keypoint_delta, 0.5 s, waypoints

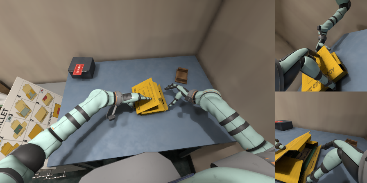R 171 557 358, -66 75 -1, -3 -2 100, 81, tips 13 -13 102, 18 86 105, 3 95 102. L 34 554 313, 54 83 14, -80 56 -22, 61, tips 13 10 103, 13 -90 104, 5 -37 62. Base. Head -17 50. Camera 1390, 2 82 57, 100 -3 0

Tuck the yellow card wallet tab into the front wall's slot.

R501508483505514526528510516t500508503i500496500m500489503 L509498503486502496485517496t500499500i500501500m500500500 B500500500 E501500
